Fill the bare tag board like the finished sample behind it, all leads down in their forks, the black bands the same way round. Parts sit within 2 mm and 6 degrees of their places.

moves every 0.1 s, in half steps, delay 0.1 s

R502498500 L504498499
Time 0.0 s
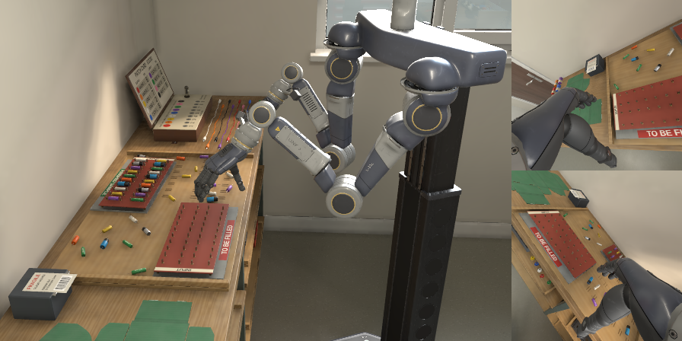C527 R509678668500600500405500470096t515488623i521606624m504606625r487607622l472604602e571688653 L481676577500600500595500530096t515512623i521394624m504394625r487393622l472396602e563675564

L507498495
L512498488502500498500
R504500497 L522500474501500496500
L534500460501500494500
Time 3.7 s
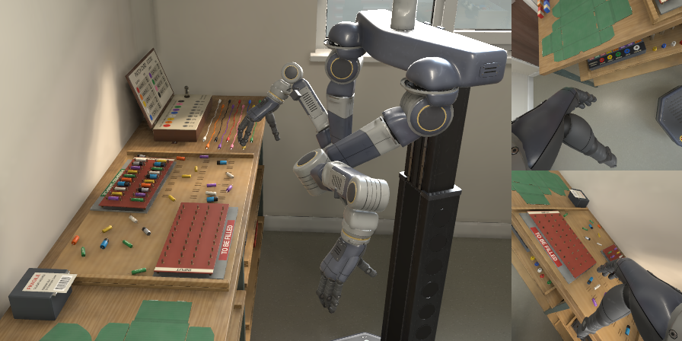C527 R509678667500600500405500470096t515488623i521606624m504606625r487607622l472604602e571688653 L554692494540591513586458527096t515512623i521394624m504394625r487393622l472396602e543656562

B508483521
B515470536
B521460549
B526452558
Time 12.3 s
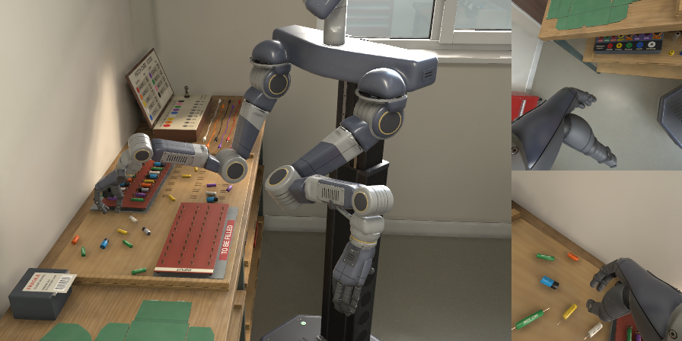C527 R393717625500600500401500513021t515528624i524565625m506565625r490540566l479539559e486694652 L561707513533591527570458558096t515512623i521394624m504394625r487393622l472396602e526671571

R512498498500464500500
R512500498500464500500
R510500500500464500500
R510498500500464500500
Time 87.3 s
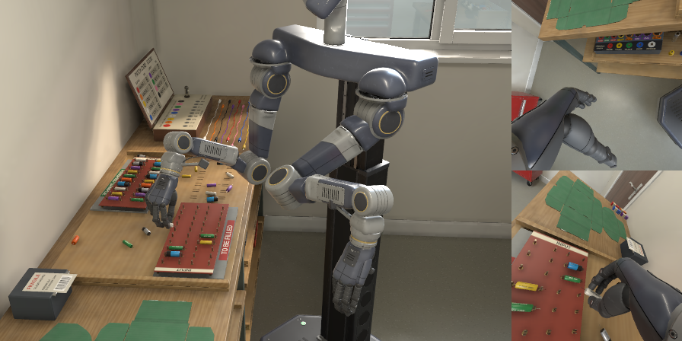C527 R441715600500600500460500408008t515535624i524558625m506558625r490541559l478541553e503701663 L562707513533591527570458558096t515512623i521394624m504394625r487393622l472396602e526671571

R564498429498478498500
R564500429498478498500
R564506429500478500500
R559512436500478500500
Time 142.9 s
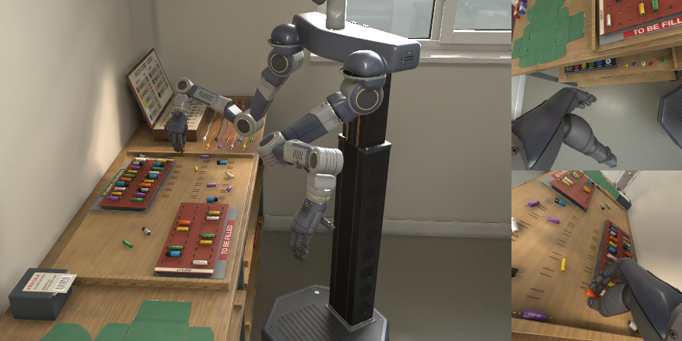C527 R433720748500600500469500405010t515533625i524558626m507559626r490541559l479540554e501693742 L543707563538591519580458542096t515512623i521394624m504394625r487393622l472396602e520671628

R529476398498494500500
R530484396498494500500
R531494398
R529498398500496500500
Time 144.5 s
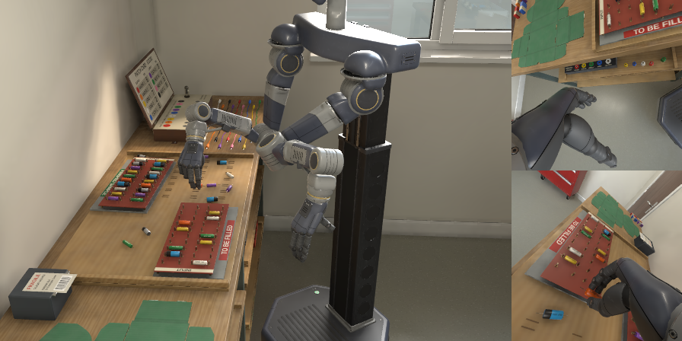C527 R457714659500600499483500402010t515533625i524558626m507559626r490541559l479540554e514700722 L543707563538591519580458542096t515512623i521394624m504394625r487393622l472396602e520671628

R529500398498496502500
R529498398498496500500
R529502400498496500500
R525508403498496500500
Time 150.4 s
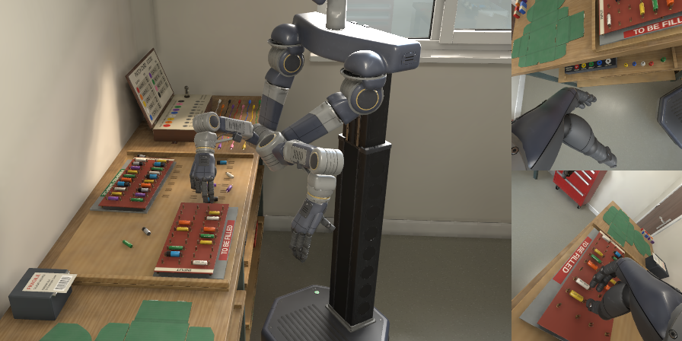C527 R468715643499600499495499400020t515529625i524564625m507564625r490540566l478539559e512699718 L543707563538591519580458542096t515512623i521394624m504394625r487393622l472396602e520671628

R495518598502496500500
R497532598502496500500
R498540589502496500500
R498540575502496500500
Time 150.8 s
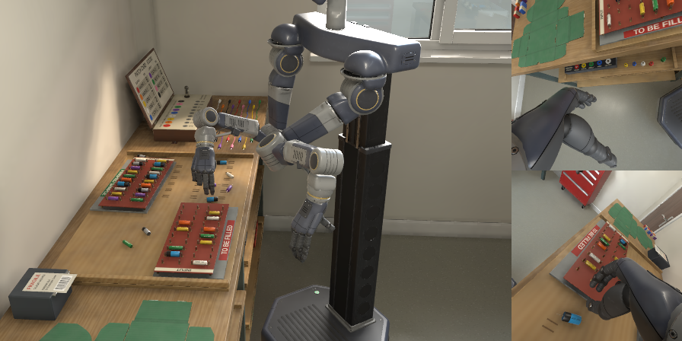C527 R467721664500600499497499400020t515529625i524564625m507564625r490540566l478539559e522702724 L543707563538591519580458542096t515512623i521394624m504394625r487393622l472396602e520671628

R498534555
R501524534502498500500
R501512518
hold
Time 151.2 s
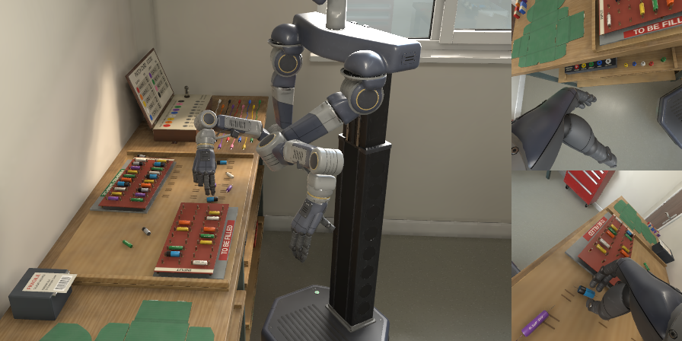C527 R466727674500600500499500400020t515529625i524564625m507564625r490540566l478539559e529703725 L543707563538591519580458542096t515512623i521394624m504394625r487393622l472396602e520671628

R502500502
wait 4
R500500500
hold
R502498500
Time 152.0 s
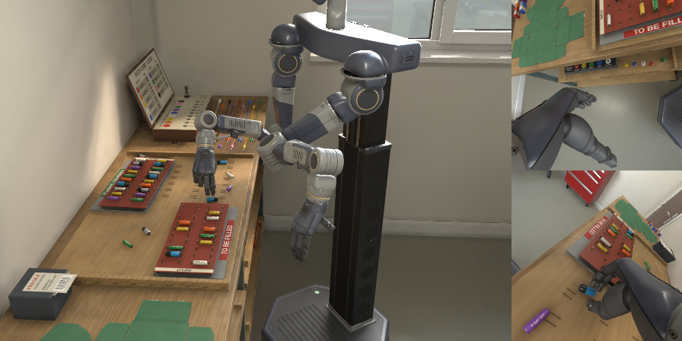C527 R466728675500600500499500400020t515529625i524564625m507564625r490540566l478539559e529703725 L543707563538591519580458542096t515512623i521394624m504394625r487393622l472396602e520671628

R502498500
hold
R502500500500498500500t500498499i500502500m500502500
R505502495500490500500
R507504491500484500500
R508508489500480500500
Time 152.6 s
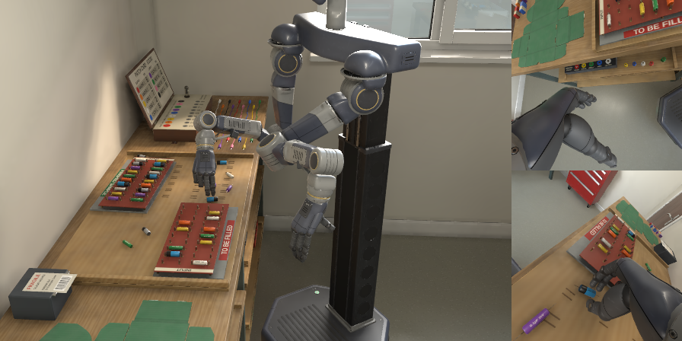C527 R466728674500600500503500400022t515528624i524565625m507565625r490540566l478539559e529703725 L543707563538591519580458542096t515512623i521394624m504394625r487393622l472396602e520671628

R508512489498480500500
R505520495498488500500
R502526500
R502522502
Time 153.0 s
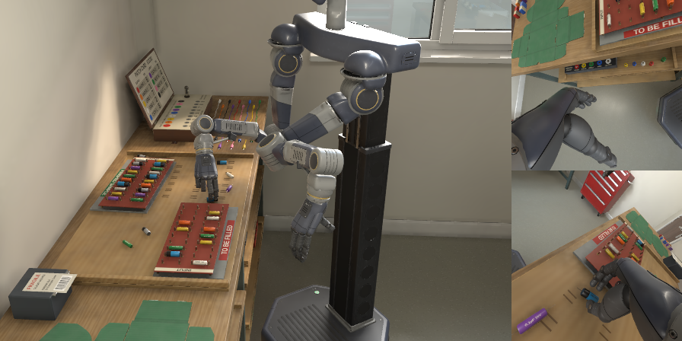C527 R467731672500600500515500401023t515528624i524566626m507566625r490540566l478539559e527702725 L543707563538591519580458542096t515512623i521394624m504394625r487393622l472396602e520671628

R502514502
hold
R500502502
hold
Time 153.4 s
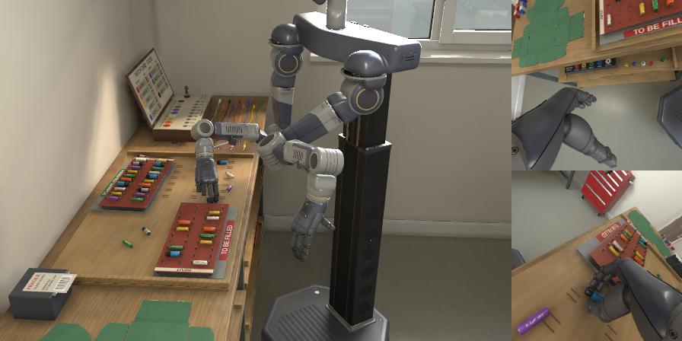C527 R468734672500600500515500401023t515527624i524566625m507566625r490540566l478539559e528702725 L543707563538591519580458542096t515512623i521394624m504394625r487393622l472396602e520671628

Rt500500501i499501500
Rt500503500i500496500m500496500
Rt500504500i500495500m500495500
Rt499505500i500495500
Ri500494500m500495500
Rt500504500i500494500m500495500
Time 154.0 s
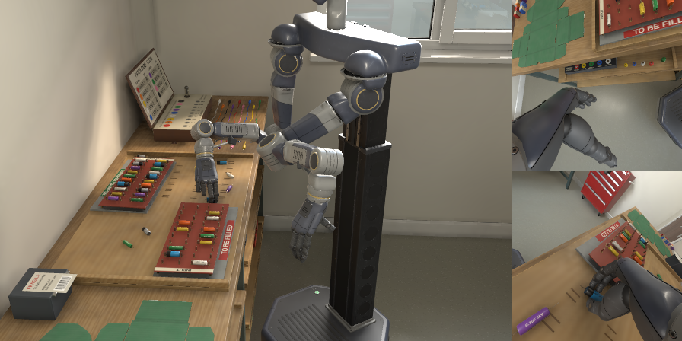C527 R468734671500600499515499401017t515530624i524563626m507562625r490540566l478539559e528703725 L543707563538591519580458542096t515512623i521394624m504394625r487393622l472396602e520671628

Rt500505500i500493499m500495500
R503504504502500500500t500500499i499491499m500501500
Rt500503499i499495499m500498499
Rt501508498i499495498m499496498r500500498l501500498
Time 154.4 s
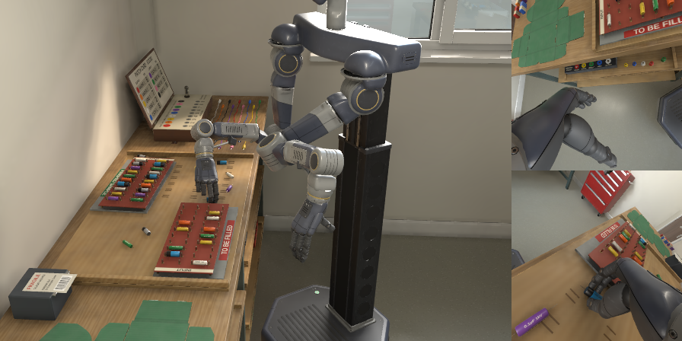C527 R468734671500600499515499401013t515531625i525560626m507559626r490540566l478539559e527703725 L543707563538591519580458542096t515512623i521394624m504394625r487393622l472396602e520671628

Ri499496498r500500497
Rl501500497
R501498504t501507498r500500497
R501490504i499495498r500500497l500500498
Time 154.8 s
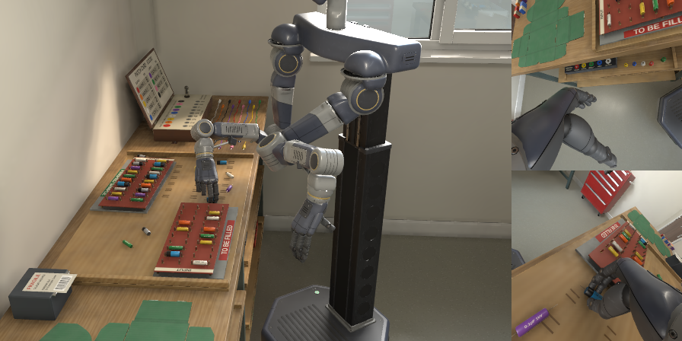C527 R468734671500600500515500401013t515532625i524560626m506559626r490540563l479539557e527703725 L543707563538591519580458542096t515512623i521394624m504394625r487393622l472396602e520671628

R500474502l500500498
R502460500
R499448492i499496499r500501498l500501498
R495442481500502500500
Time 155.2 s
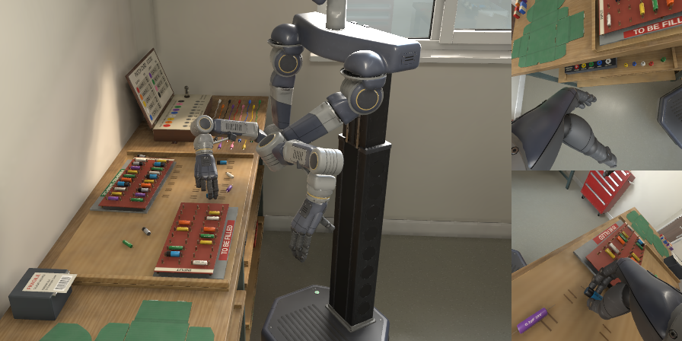C527 R467729672500600500515500401013t515531625i524559626m506559625r490540561l479539555e526702725 L543707563538591519580458542096t515512623i521394624m504394625r487393622l472396602e520671628

R490446461500506500500
R483454442500508500500
R476468421500510500500
R471482405500510500500
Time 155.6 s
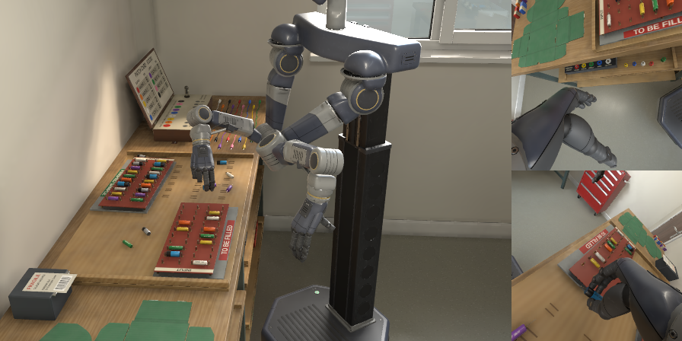C527 R465718663500600500512500401013t515531624i524560626m506559625r490541559l478540554e517701723 L543707563538591519580458542096t515512623i521394624m504394625r487393622l472396602e520671628

R470492397500510500500
R468496398498512502500
R468498398498512502500
R470500397498510500500
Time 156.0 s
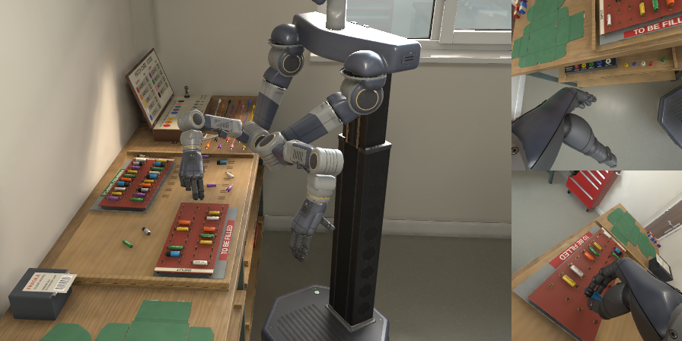C527 R458715642500600501504501400013t515531624i524560626m506559625r490541559l478540554e503696715 L543707563538591519580458542096t515512623i521394624m504394625r487393622l472396602e520671628

R470500397498510500500
R469500402498510502500
R473506417498510502500
R480514434498510502500
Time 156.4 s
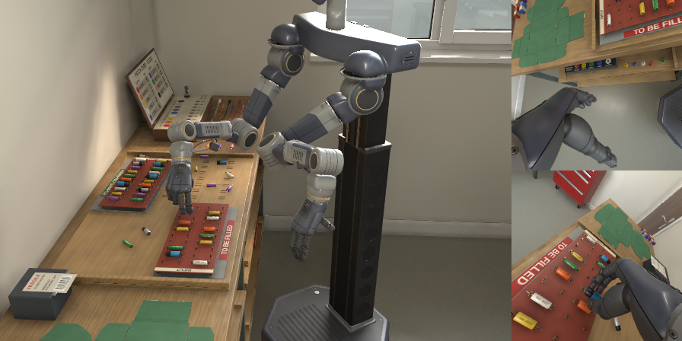C527 R451715619501600501496501400013t515531624i524560626m506559625r490541559l478540554e493687703 L543707563538591519580458542096t515512623i521394624m504394625r487393622l472396602e520671628

R485524456
R492534477498504502500
R497530492
R500520500
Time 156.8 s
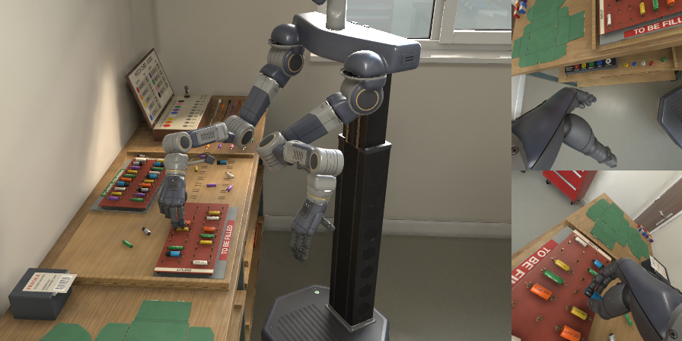C527 R447720608500600500491500400013t515531624i524560626m506559625r490541559l478540554e491682696 L543707563538591519580458542096t515512623i521394624m504394625r487393622l472396602e520671628

hold
Rt500507498r500501500
hold
hold
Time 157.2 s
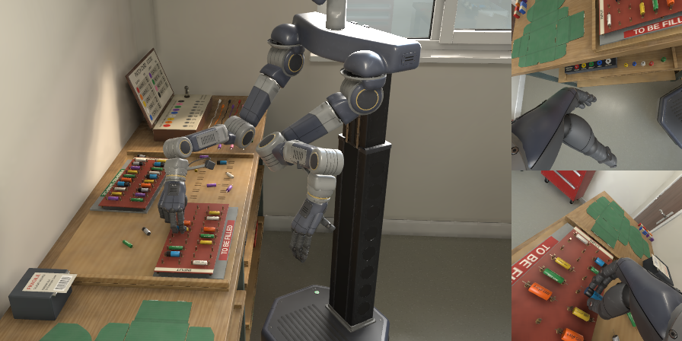C527 R447723607500600500491500400013t515531624i524560626m506559625r490541559l478540554e492683696 L543707563538591519580458542096t515512623i521394624m504394625r487393622l472396602e520671628

hold
hold
R501498504
hold
hold
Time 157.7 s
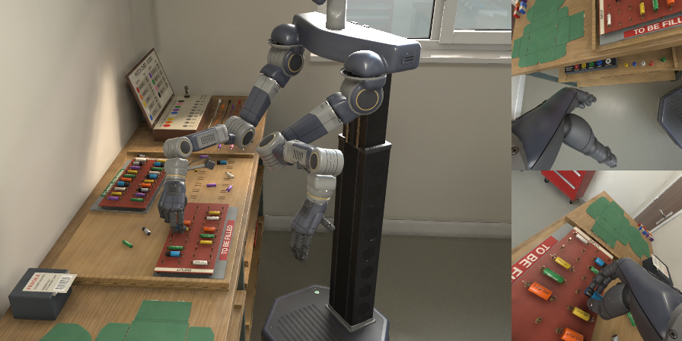C527 R447723607500600500491500400013t514531624i524559626m506559625r490542559l478540554e492683696 L543707563538591519580458542096t515512623i521394624m504394625r487393622l472396602e520671628

hold
R504506499
R504512499500502500500
R504516499
R502514500
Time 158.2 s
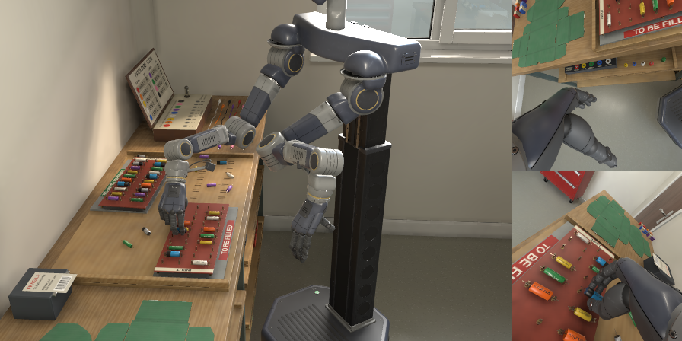C527 R447725607500600500490500400013t514531624i524559626m506559625r490542559l478540554e492683696 L543707563538591519580458542096t515512623i521394624m504394625r487393622l472396602e520671628

R502512502
R501510504
R501508504
hold
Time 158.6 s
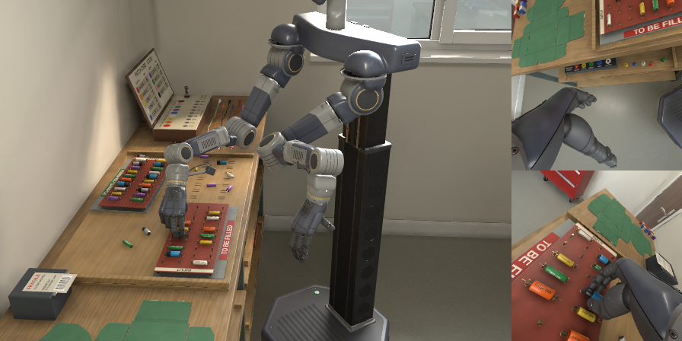C527 R447727607500600500490500401013t514531624i524559626m506559626r490542559l478540554e492684696 L543707563538591519580458542096t515512623i521394624m504394625r487393622l472396602e520671628

R502500502
hold
hold
Rt501504499i500498499m500498499
Rt500501500i500501500m500499500
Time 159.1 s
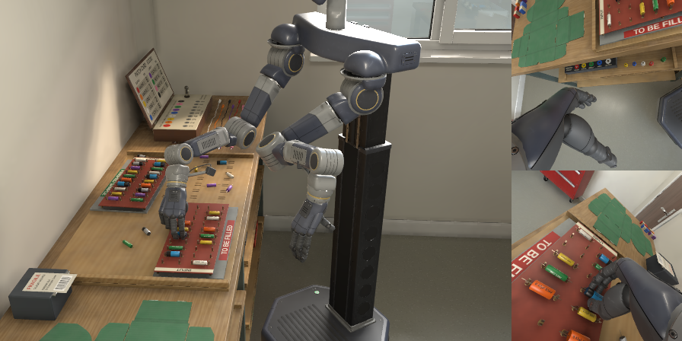C527 R447728607500600500490500401013t514531624i524559626m506559626r490542559l478540554e493684696 L543707563538591519580458542096t515512623i521394624m504394625r487393622l472396602e520671628

Rt500498500i500502500m500502500
Rt500497500i500503500m500503500
Rt500496500i500504500m500504500
Ri500504500m500504500
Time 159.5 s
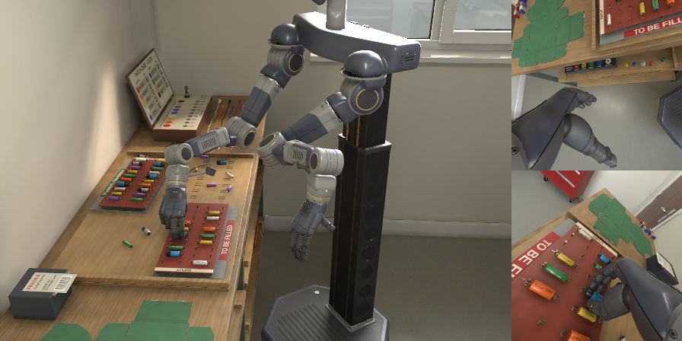C527 R448728607500600500490500401016t514529625i524561626m506561626r490542559l478540554e493684696 L543707563538591519580458542096t515512623i521394624m504394625r487393622l472396602e520671628

Rt501500500i500503500r500499503l500499502
Rr500499505l501498503
Rt501502500
R501496506r500500504l501499502
